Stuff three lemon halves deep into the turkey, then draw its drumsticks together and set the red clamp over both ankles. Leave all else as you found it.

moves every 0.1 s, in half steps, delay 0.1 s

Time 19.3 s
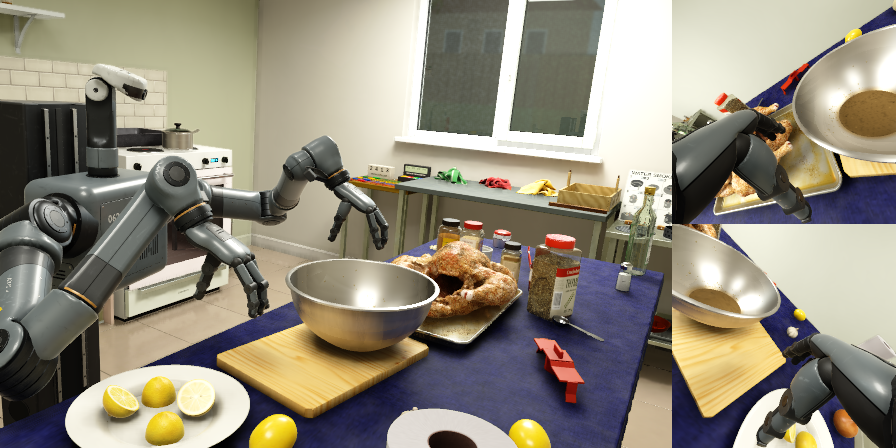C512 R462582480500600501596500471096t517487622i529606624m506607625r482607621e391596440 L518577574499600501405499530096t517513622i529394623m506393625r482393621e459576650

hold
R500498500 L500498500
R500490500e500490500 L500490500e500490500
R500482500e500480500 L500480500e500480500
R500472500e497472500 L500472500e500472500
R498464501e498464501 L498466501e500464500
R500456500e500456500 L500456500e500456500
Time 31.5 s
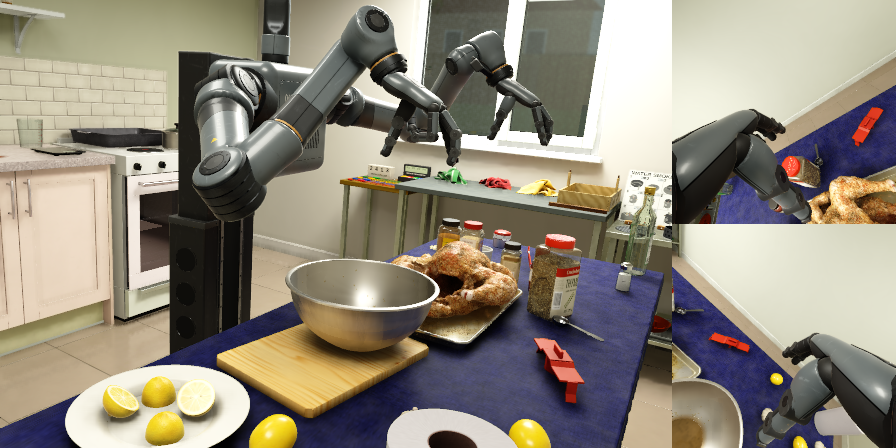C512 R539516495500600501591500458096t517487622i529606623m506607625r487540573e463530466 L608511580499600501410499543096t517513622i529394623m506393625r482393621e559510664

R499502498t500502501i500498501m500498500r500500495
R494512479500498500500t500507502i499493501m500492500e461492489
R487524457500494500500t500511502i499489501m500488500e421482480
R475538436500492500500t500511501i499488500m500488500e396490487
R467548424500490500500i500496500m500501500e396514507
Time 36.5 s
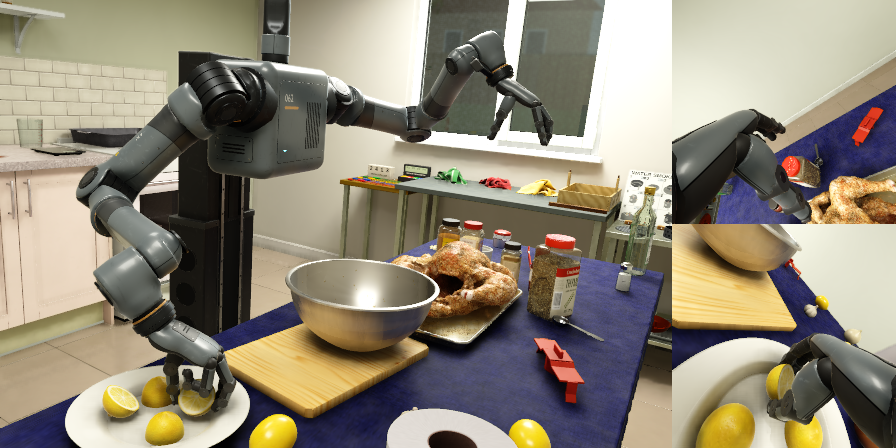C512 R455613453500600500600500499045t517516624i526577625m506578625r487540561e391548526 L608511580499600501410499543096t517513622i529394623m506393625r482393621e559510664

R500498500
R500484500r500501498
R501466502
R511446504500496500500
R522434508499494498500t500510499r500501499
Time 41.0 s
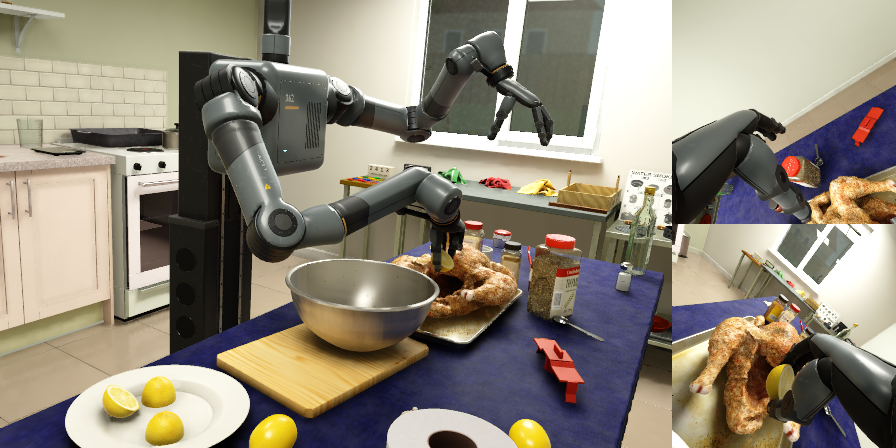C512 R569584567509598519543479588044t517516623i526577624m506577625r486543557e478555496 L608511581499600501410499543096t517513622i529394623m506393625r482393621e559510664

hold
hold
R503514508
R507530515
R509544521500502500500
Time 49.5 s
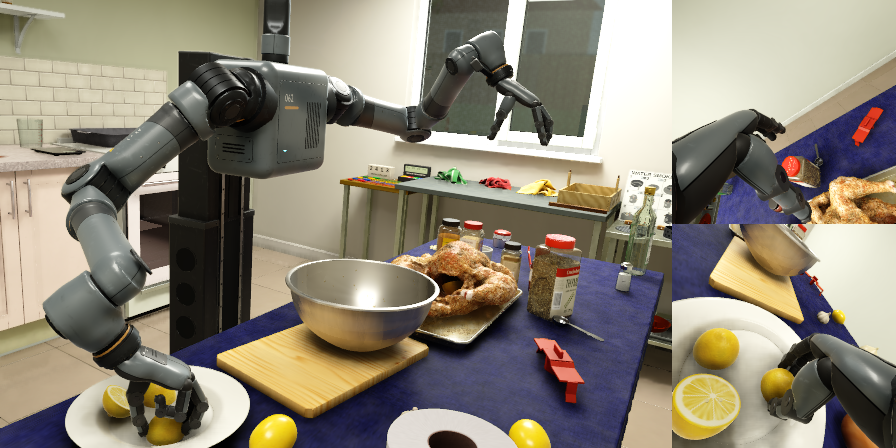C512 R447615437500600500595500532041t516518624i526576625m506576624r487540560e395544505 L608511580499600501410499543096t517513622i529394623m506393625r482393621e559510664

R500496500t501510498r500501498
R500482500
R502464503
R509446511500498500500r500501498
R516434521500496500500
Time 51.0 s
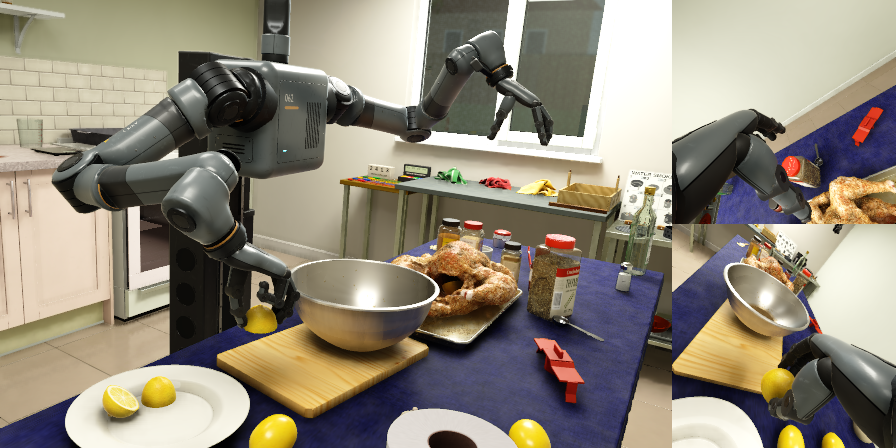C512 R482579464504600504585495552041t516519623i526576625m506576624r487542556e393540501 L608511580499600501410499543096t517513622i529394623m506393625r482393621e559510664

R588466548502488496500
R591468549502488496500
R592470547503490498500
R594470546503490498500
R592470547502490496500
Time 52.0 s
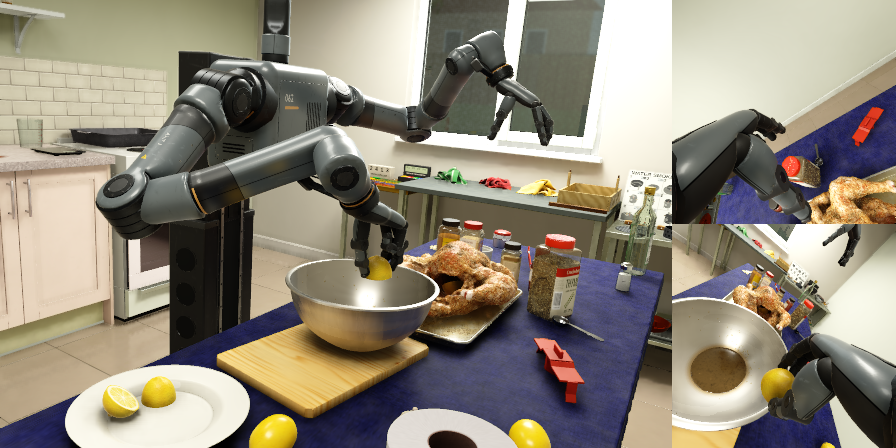C512 R526565493506599509573489567041t516519623i526576625m506576624r487542556e421543479 L608511580500600501410499543096t517513622i529394623m506393625r482393621e559510664

R560498590502490496500
R558498592502490496500
R557498593503490498500
R555498594503490498500e577524511
R552498596502490496500e575526518
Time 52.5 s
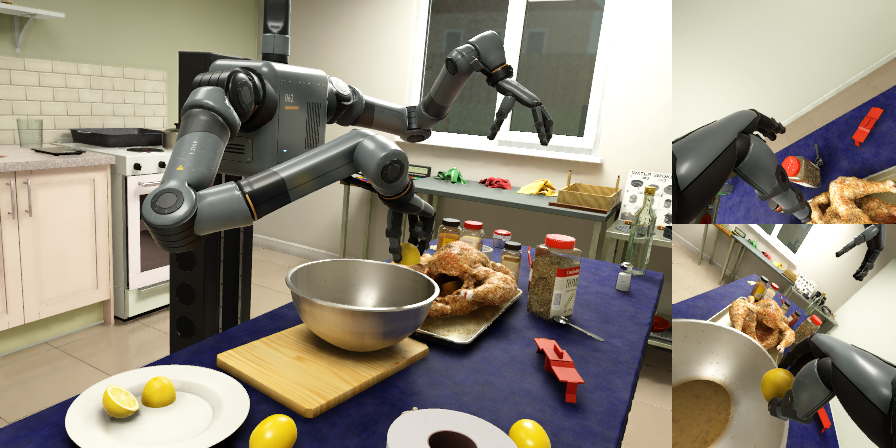C512 R542565517507599511566487574041t516519623i526576625m506576624r487542556e439547477 L608511580500600501410499543096t517513622i529394623m506393625r482393621e559510664

R546498599502490496500
R540498601502488496500
R536498601504488495500t502510499r500501500
R536504599505488496500
R537512593503486498500
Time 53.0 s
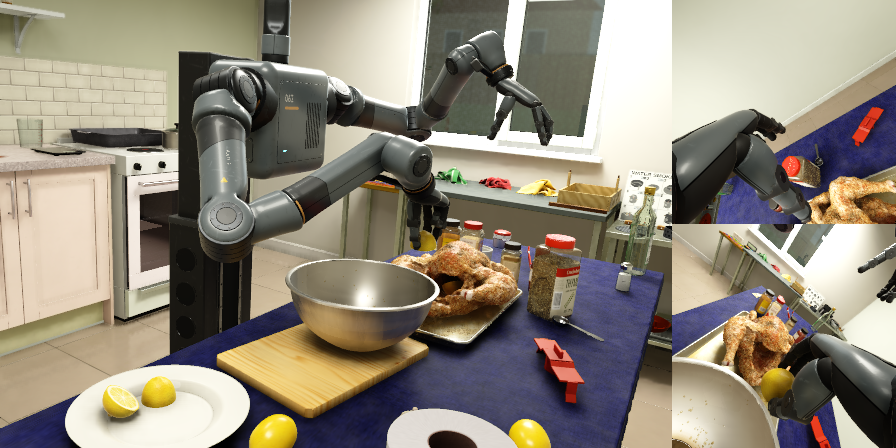C512 R553564544508599514558484580041t517519623i526576625m506576624r486542556e460552482 L608511581499600501410499543096t517513622i529394623m506393625r482393621e559510664

R539530583502486496500
R541548572502488496500
R541562559505488496500e534516544
R542570548505490496500
R538564539502492496500
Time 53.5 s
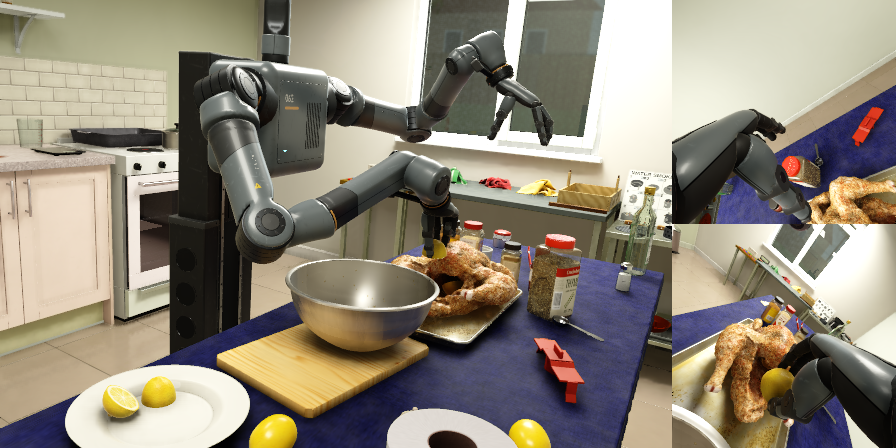C512 R565578565508598518547480586041t517519624i526576625m506576624r486543556e476555494 L608511581499600501410499543096t517513622i529394623m506393625r482393621e559510664

R528550529500492497500
R515528516
R505510504
hold
hold
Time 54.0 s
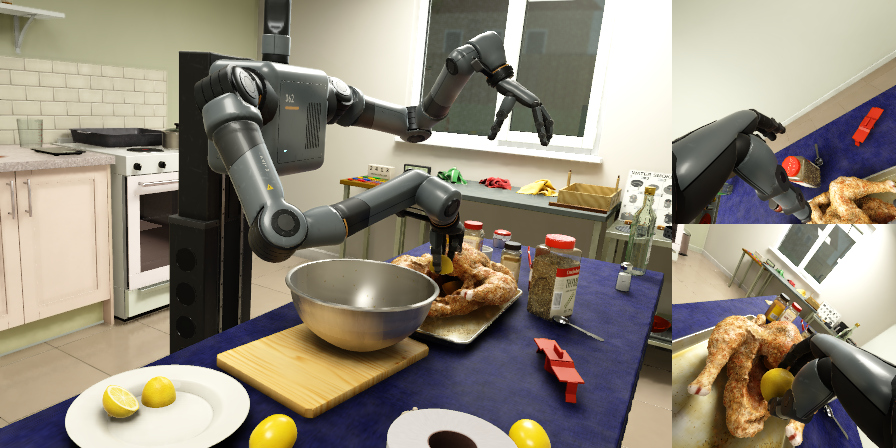C512 R569585569509598518543480588041t517518624i526576625m506576624r486543556e479556498 L608511581499600501410499543096t517513622i529394623m506393625r482393621e559510664

hold
R505516506
R508532514
R509542518
R509546518
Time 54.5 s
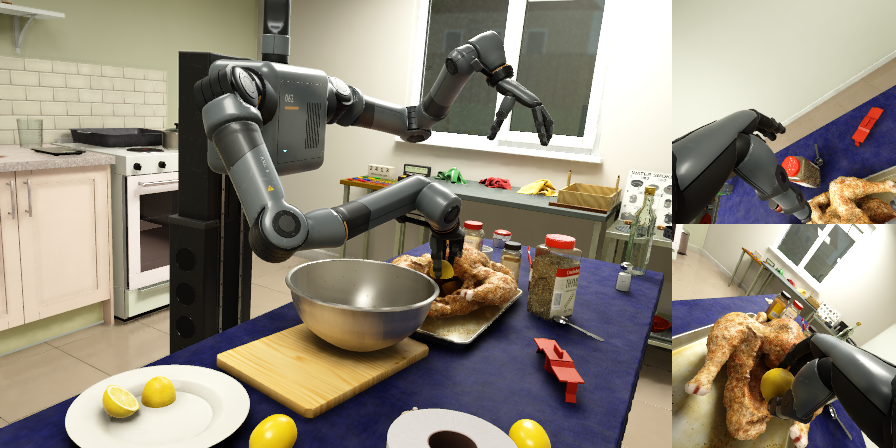C512 R571590571509598518543480588041t517518624i526576625m506576624r486543556e480556500 L608511581499600501410499543096t517513622i529394623m506393625r482393621e559510664

R507546515
R503542510t500507499i500495500m500497500
R502534506t500502500i500498500m500499500
R502522503t500499500i500501500m500501500
R500510500t500499500i500501500m500501500
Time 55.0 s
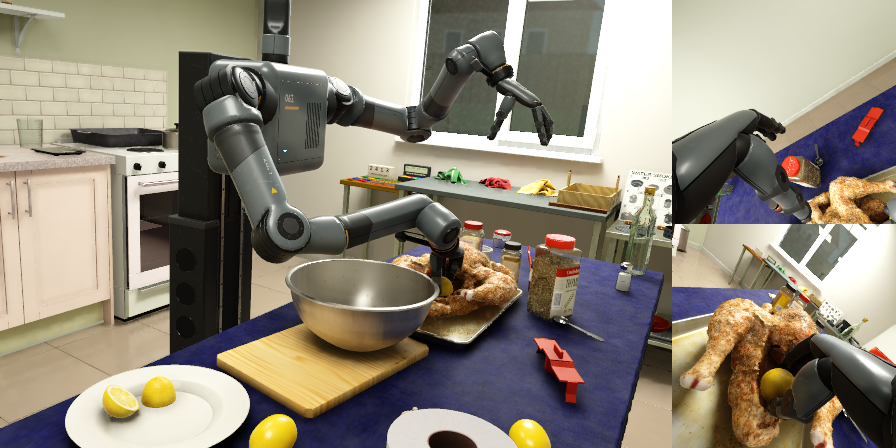C512 R572600574509598518543480588042t517518624i526576625m506576625r486543556e480558503 L608511581499600501410499543096t517513622i529394623m506393625r482393621e559510664

Rt500498500i500502500m500502500
R499500498t500497500i500503500m500503500
R499498498t500493500i501506500m500507500r500499502
R499496498t500491500m500509500r500499505
R499494498m500509500r500497506
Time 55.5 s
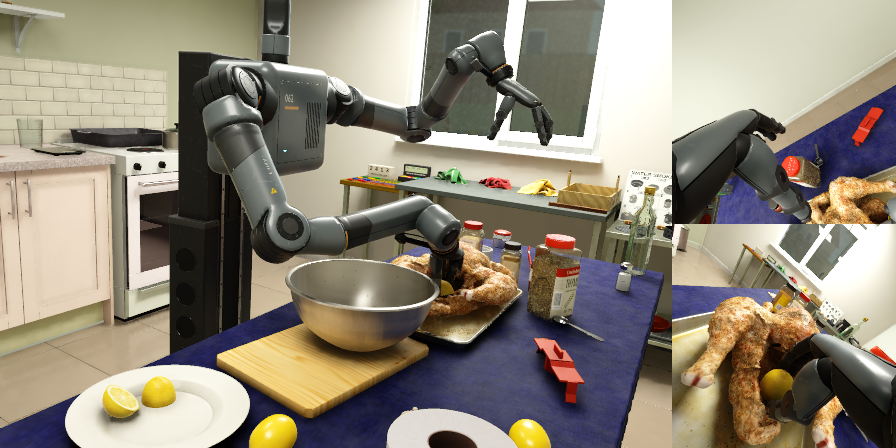C512 R572600573509598518544480588051t517513624i527582625m506580625r487542558e480558503 L608511580499600501410499543096t517513622i529394623m506393625r482393621e559510664

Rt500498500m500508500r500498506
Rr500499505
Rm500505500
Rr500500502
hold
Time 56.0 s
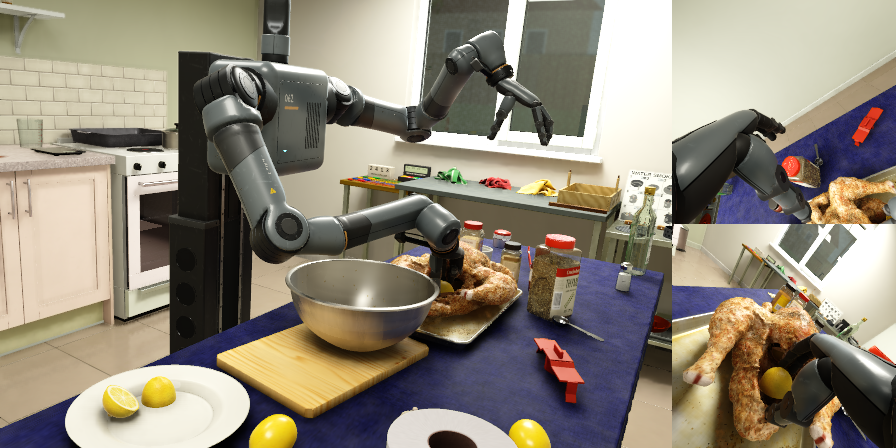C512 R572599573509598518544480588059t517509624i527584625m506586624r487540566e480558503 L608511580499600501410499543096t517513622i529394623m506393625r482393621e559510664

hold
Rm500503500
hold
Rm500502500
hold
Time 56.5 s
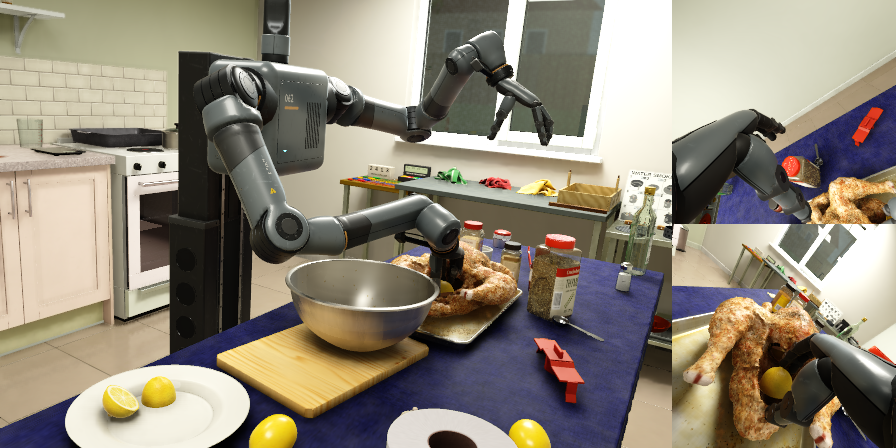C512 R572599573509598518544480588059t517509624i527584625m506586624r487540566e480558503 L608511580499600501410499543096t517513622i529394623m506393625r482393621e559510664

R498492501t500496500i500504500m500506500
R495476496m500507500
R490456487497502502500
R486434478495504504500m500499500
R478420472494506502500t500502500i500498500m500495500
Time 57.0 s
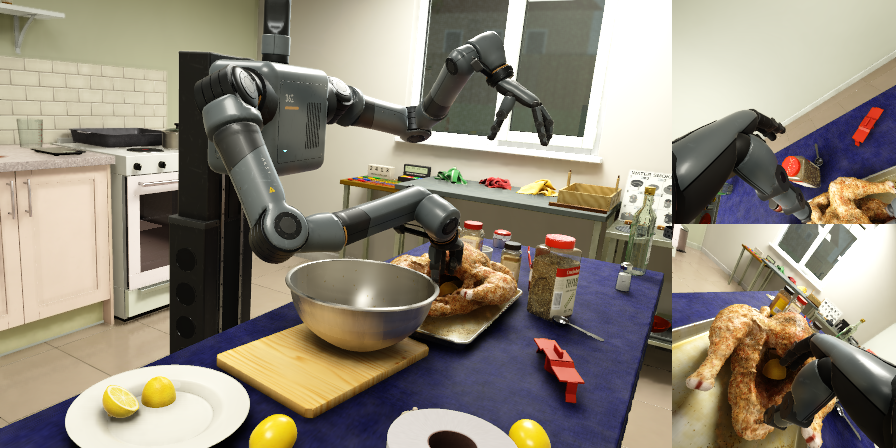C512 R570593572508598517545481587068t517506624i527588625m506593624r487540566e479557501 L608511581499600501410499543096t517513622i529394623m506393625r482393621e559510664

R467412467497510502500t500502500
R459410463497514502500i500500499m500499500
R457414460497514502500t500506500i500498500m500498500r500500499e474496472
R459424453498516504500t500501500i500499500m500499500r500500501
R465440441498516504500t500499500i500500501m500498500r500500501
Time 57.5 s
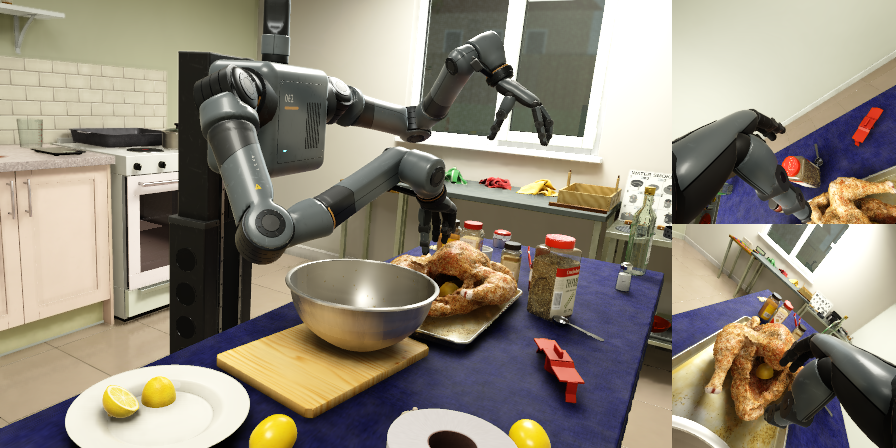C512 R560570562509599513554484583060t517510624i527586625m506588624r487540566e474555493 L608511581499600501410499543096t517513622i529394623m506393625r482393621e559510664

R471460426498516504500i500501500
R474482411498518504500
R476496400498518504500
R476502397498516504500
R472502398498516504500e436490476
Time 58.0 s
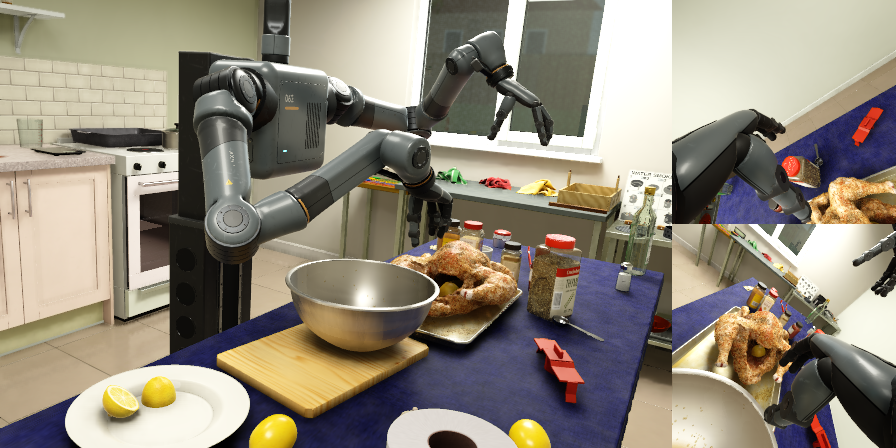C512 R553563540508599510567487573062t517508624i527586625m506586624r487540567e462553484 L608511580499600501410499543096t517513622i529394623m506393625r482393621e559510664

R466502400500514503500e431490483
R460504402498512501500e429488484
R455504403497512502500
R453502403497510502500
R454502404500510503500
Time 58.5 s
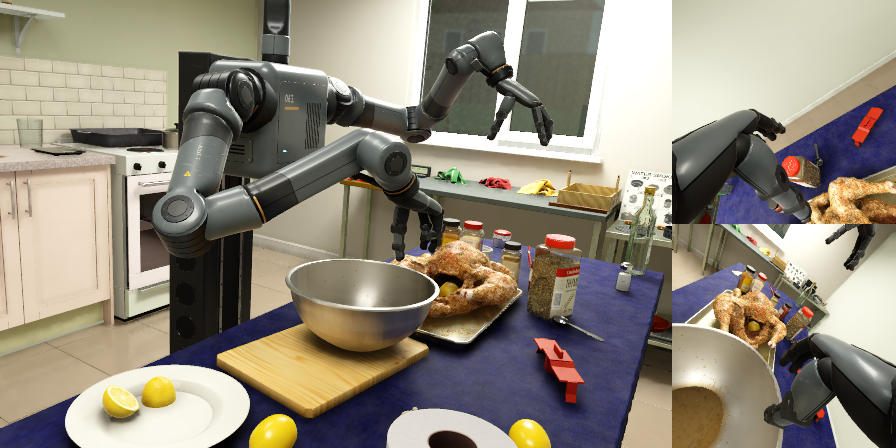C512 R542563510507599508576490564062t517508624i527586625m506586624r487540567e439548478 L608511580499600501410499543096t517513622i529394623m506393625r482393621e559510664

R452504406500510503500
R447506409498510504500
R439508418497510502500e437490513
R429514428498510501500
R421518437498510501500
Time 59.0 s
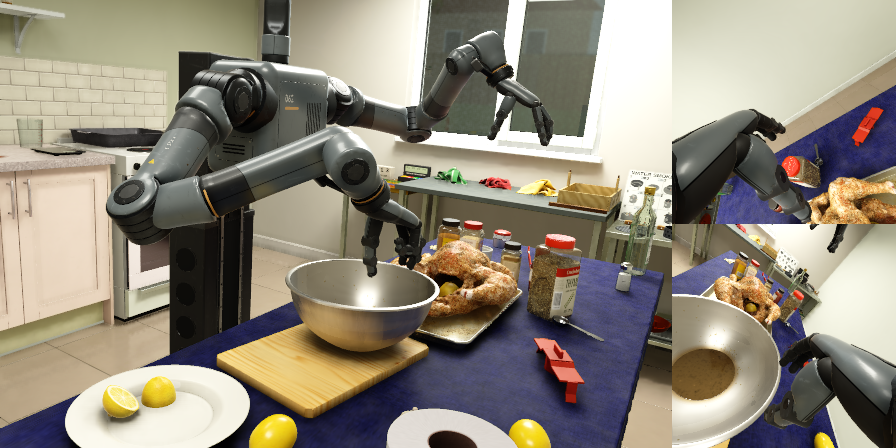C512 R528565489506600507582491557062t517508624i527586625m506586624r487540567e425545479 L608511580499600501410499543096t517513622i529394623m506393625r482393621e559510664

R414520445498510504500
R409522451498510504500
R408524453500510503500
R406524451500510503500
R408524450500510503500
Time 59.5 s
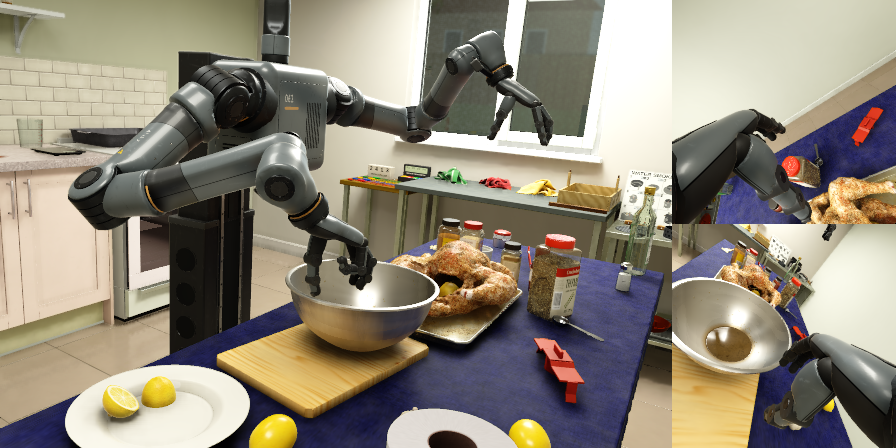C512 R505571474505600505587493549062t517508624i527586625m506586624r487540567e405543490 L608511580499600501410499543096t517513622i529394623m506393625r482393621e559510664

R408526453500508503500
R407526458497510502500
R404528468498512504500
R404530481498512504500
R403534492500512503500
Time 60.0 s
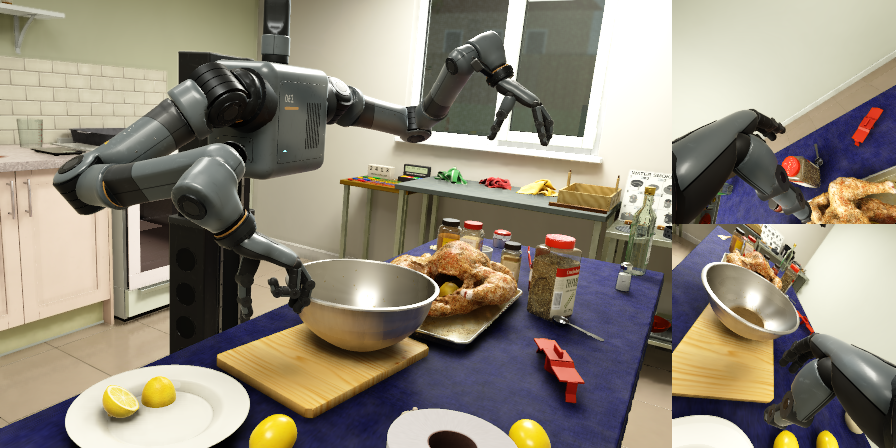C512 R479578463504600503592495540062t517508624i527586625m506586624r487540567e392540504 L608511580499600501410499543096t517513622i529394623m506393625r482393621e559510664

R402536500500514503500
R402538505498516504500
R404542503498516504500
R407546501498516504500e493502569
R416554496498516504500e512522564
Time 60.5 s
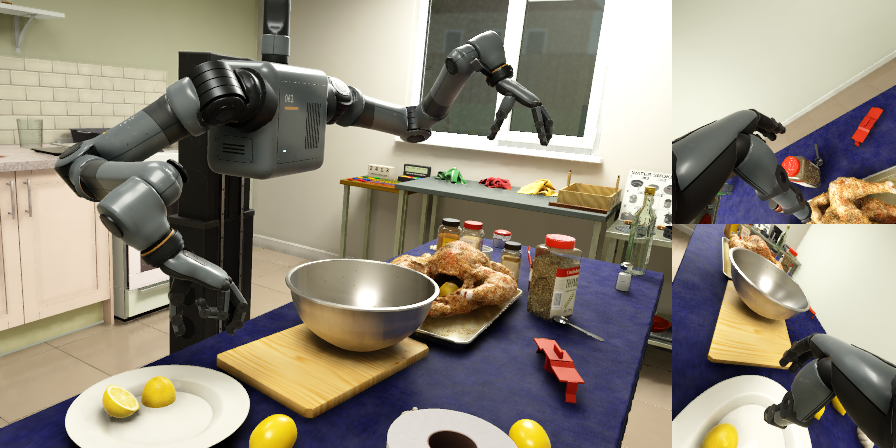C512 R450589463502600501597498525062t517508624i527586625m506586624r487540567e383537528 L608511581499600501410499543096t517513622i529394623m506393625r482393621e559510664

R428556492500516503500e514520547
R443550491500514503500
R458538492498510501500
R482520496498504501500
hold
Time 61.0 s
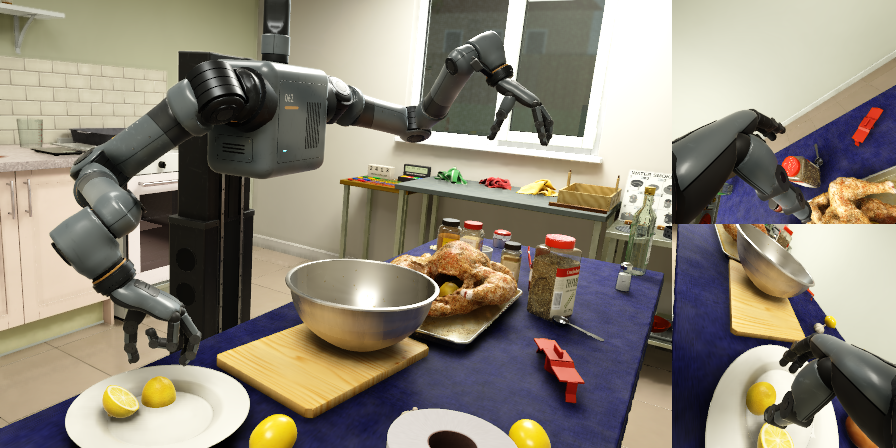C512 R437601461501600500599499515062t517508624i527586625m506586624r487540567e385540536 L608511580499600501410499543096t517513622i529394623m506393625r482393621e559510664

hold
hold
R500512500
R500526500
R500536500
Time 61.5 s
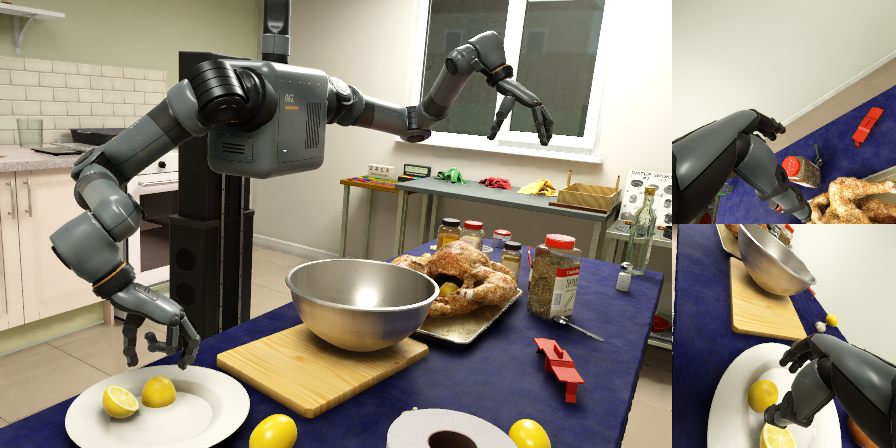C512 R437603461500600500599500515062t517508624i527586625m506586624r487540567e385541535 L608511581499600501410499543096t517513622i529394623m506393625r482393621e559510664

R500540500
R501540502
R502534499
R500528500
R500522500t500503500i500497500m500497500
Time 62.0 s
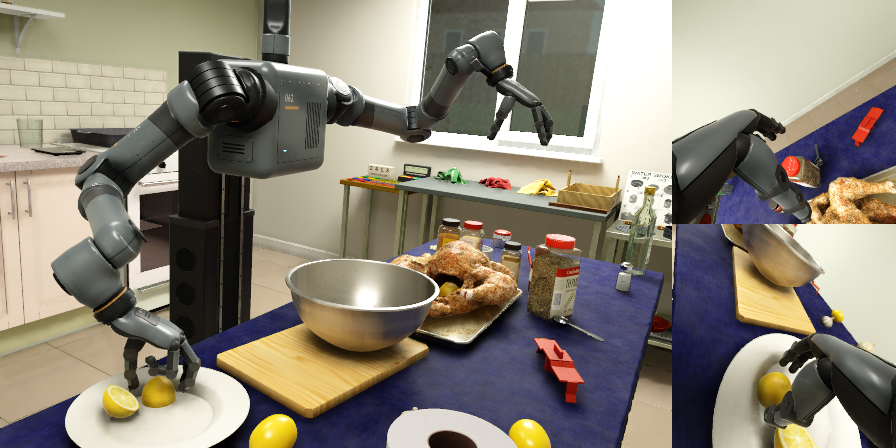C512 R437612461500600500599500515062t517508624i527586625m506586624r487540567e387543535 L608511581499600501410499543096t517513622i529394623m506393625r482393621e559510664

R500514500t500508500i499492500m500492500
R500506500t500512500i499488500m500488500
Rt500501500i500499500m500499500
Rt500505500i500498500m500498500r500500498
Rt501509499i500497499m500497499r500500497
Rt501511498i500494499m500494499r500500497
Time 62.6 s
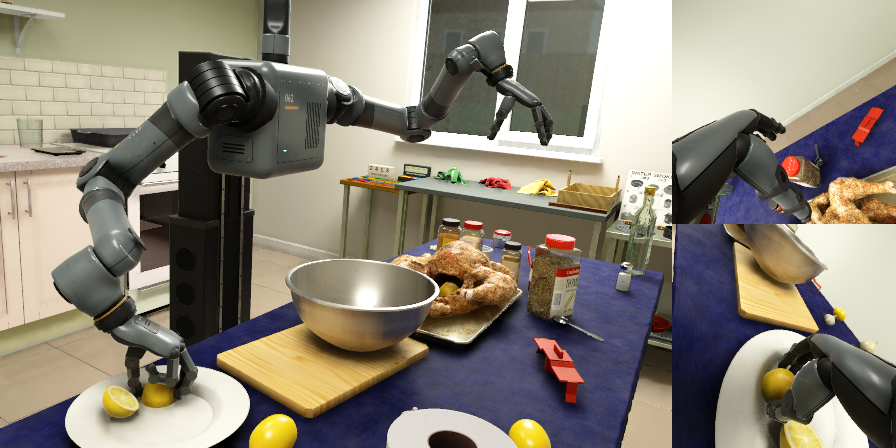C512 R437615461500600500599500515047t517515624i526579625m506579625r487540567e388544534 L608511581499600501410499543096t517513622i529394623m506393625r482393621e559510664

Rt501510498i500494499m500494499r500500497
Ri499494500r500500497
Rt500509499r500500497
Rr500500497
R500496500r500500497
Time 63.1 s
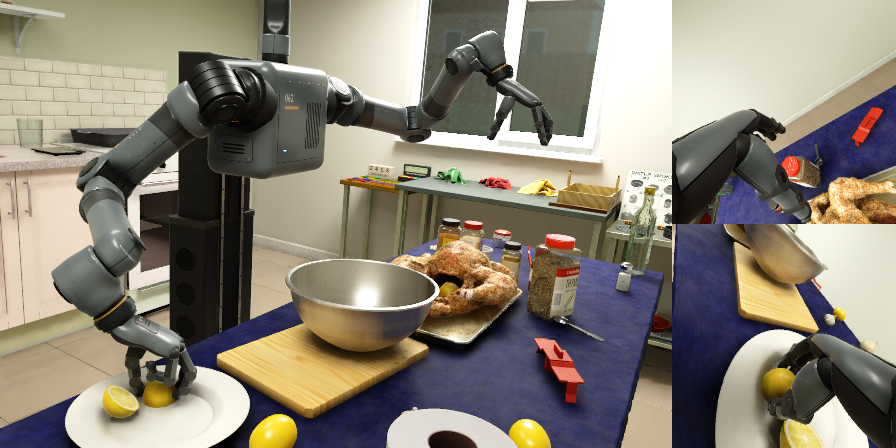C512 R437615461500600500599500515041t517519623i526576625m506576624r487540561e388544534 L608511580499600501410499543096t517513622i529394623m506393625r482393621e559510664

R500482500
R503462500r500501498
R511442504500498500500
R522428508502494499500t501511499i500494499m500494499r500501499
R540422512503488498500
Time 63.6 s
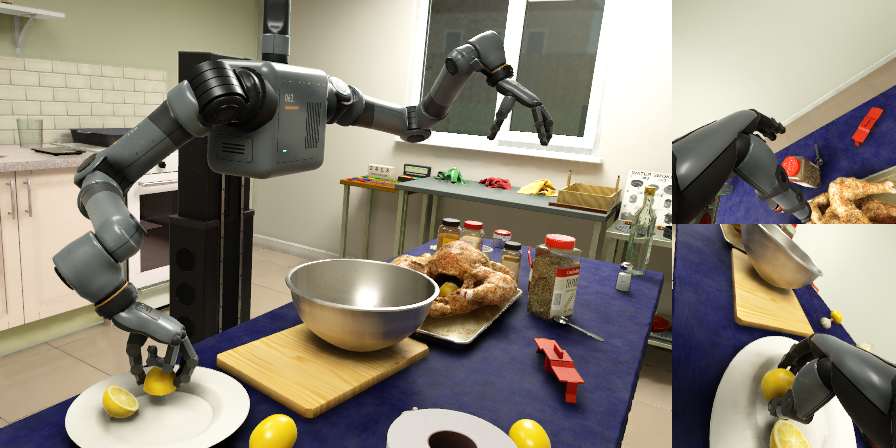C512 R439605462500600500599500516041t516519623i526576625m506576624r487541558e385541535 L608511580499600501410499543096t517513622i529394623m506393625r482393621e559510664

R554422511503486498500r500501499
R570430509502484496500
R583438506502482496500
R594448501502482496500
R599456497503482498500
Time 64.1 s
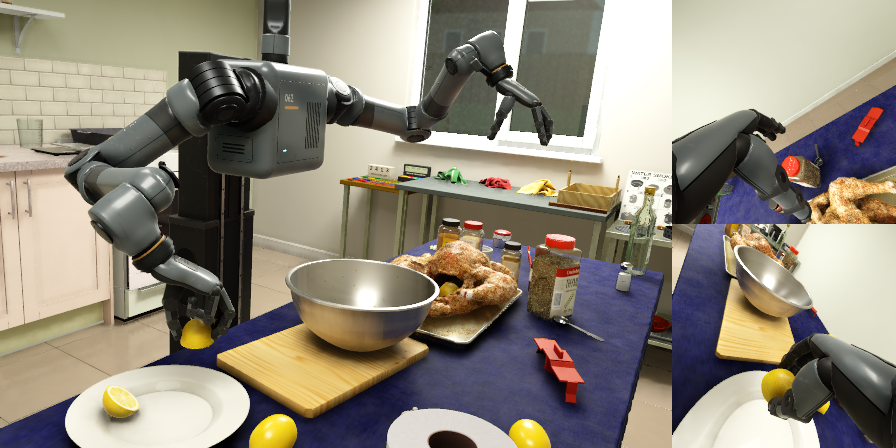C512 R454588464502600502596497529040t516519624i526576625m506575624r487542557e385540528 L608511581499600501410499543096t517513622i529394623m506393625r482393621e559510664

R603460496503484498500
R603462499502486496500
R601466513502486496500
R598470525502486496500
R597472537502488496500
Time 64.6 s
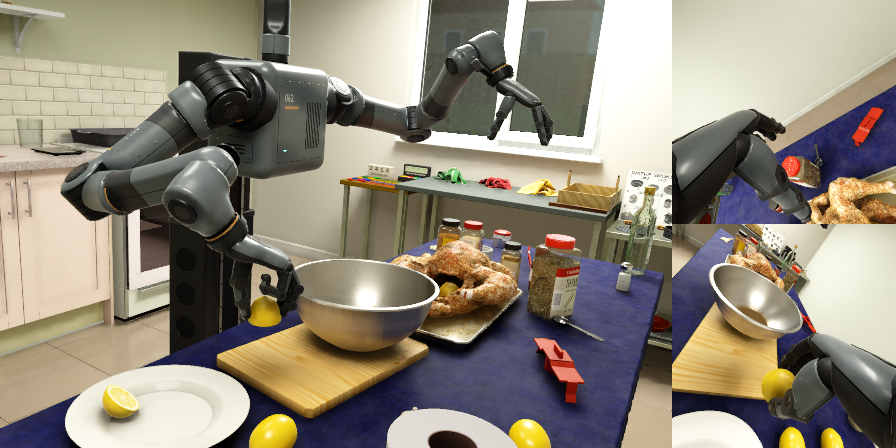C512 R484577466504600505590494544040t516519624i526576625m506575624r487542557e396545503 L608511580499600501410499543096t517513622i529394623m506393625r482393621e559510664

R597474544500490497500e550518454
R596474549500490497500
R596474549500490497500
R595476551502490496500
R595476551502490496500
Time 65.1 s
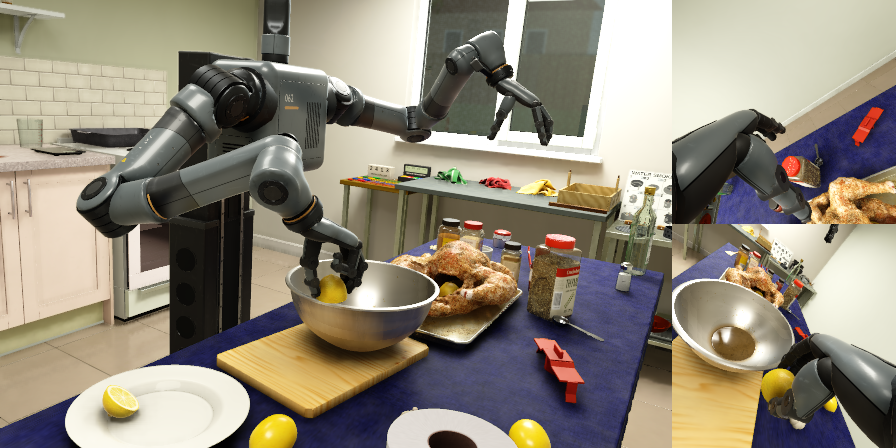C512 R507570477505600506585492552040t516519624i526576625m506575624r487542557e408547492 L608511580500600501410499543096t517513622i529394623m506393625r482393621e559510664

R590478557502490496500
R583482565500490497500
R572488576500490497500
R562492586502488496500e561518493
R553496595502488496500
